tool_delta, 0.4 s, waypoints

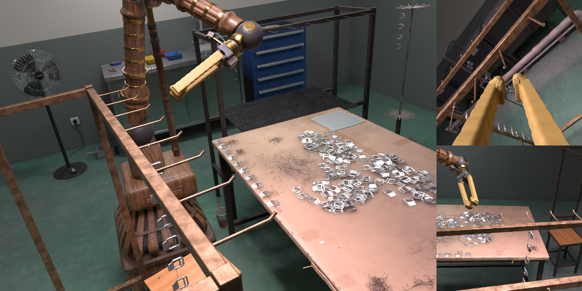R -166 328 1063, -77 36 -52, -21 63 74, 14. Camera 1625, -5 45 89, 99 12 0

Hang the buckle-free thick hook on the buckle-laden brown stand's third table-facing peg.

R535491593502503502495
